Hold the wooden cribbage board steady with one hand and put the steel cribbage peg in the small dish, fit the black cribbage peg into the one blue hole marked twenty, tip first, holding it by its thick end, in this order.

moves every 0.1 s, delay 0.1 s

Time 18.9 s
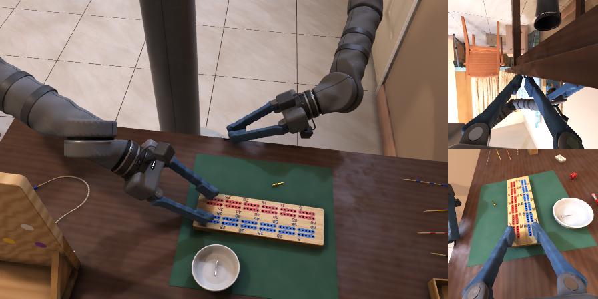C551 R498670355577563489486500401040e380603403 L507674404408534479515479403006e590626494

L500504501477500496500
L500504500478500496500
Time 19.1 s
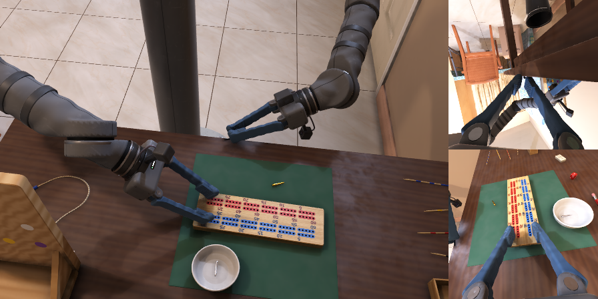C551 R498670355577563489486500401040e380603403 L507675404410533473515465407006e589628498

L500504500481500497500
L500503499486500498500
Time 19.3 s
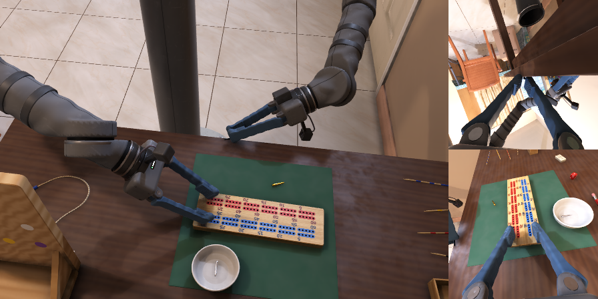C551 R498670355577563489486500401040e380603403 L507675405410531468514452413006e588629501

L500503499492500498500
hold
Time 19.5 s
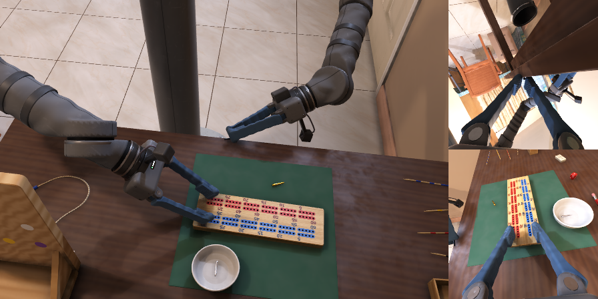C551 R498670355577563489486500401040e380603403 L507675405411529465513444418006e587630504

hold
hold
